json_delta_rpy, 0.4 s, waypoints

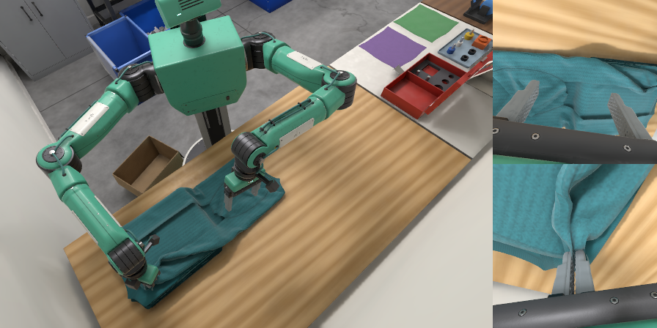R 747 -371 919, 15 -10 -98, 55 83 0, 4. L 636 -7 1085, 16 -22 -96, 34 -90 26, 90. Base. Camera 1004 -48 1900, -51 9 -86, 29 95 -7

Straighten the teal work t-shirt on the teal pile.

{"right": {"position": {"x": 9.6, "y": -6.0, "z": 23.4}, "rotation": {"roll": -1.0, "pitch": -1.1, "yaw": -6.0}, "grip": 0.02}, "left": {"position": {"x": -0.1, "y": 0.1, "z": 0.1}}}
